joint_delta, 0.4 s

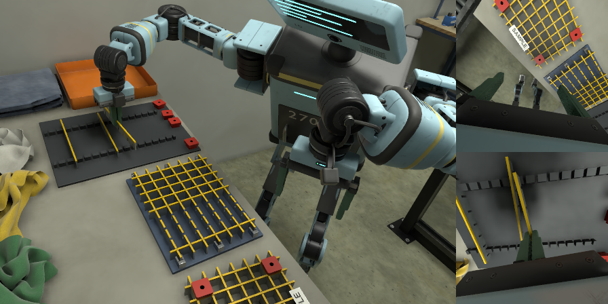R joints 102 106 -77 109 92 -84 -59, 321 -593 80, 0 -1 -100, -89 46 -1, 3. L joints 133 15 -78 78 99 -107 65, 540 59 257, 0 0 -100, 0 -100 0, 110. Torso joints 361. Base. Camera 1065 76 730, -74 -28 -61, -42 90 10

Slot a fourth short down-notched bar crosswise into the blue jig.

R488423542582482470488497 B500500500
